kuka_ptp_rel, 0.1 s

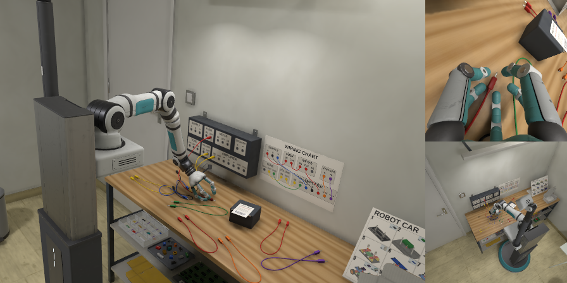R joints -18 83 75 106 -52 79, 649 -12 790, 26 -71 -65, -96 -14 -23, 44, tips 0 -30 147, 29 -10 147, 18 25 147, -17 24 146, -28 -10 146. Torso joints 837. Base. Camera -544 -1134 1688, 68 65 -34, 71 -70 9

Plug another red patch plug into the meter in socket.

PTP_REL {A1 0.36, A2 -0.08, A3 0.07, A4 -0.29, A5 0.14, A6 -0.06}
GRIP(52.1)
